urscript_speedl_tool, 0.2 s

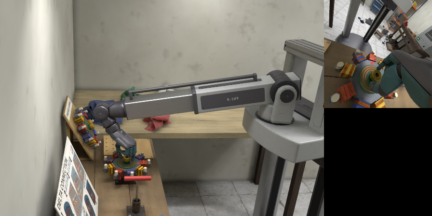R -92 888 1485, 0 100 0, 95 0 -30, 19, tips 15 21 122, 15 74 123, 7 36 87, -9 31 78, -18 32 70. Base. Camera 986, 3 40 92, 100 -7 0

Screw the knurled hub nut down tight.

speedl(in_tool([0.000, 0.000, 0.000, 0.00, 0.00, 0.00]), a=5)
rq_move(217)
set_thumb([0.000, 0.000, 0.000])
set_index([0.000, -0.005, 0.000])
set_middle([0.000, 0.000, 0.000])
set_ring([0.000, 0.000, 0.000])
set_little([0.000, 0.000, 0.000])
set_base([0.000, 0.000, 0.00])
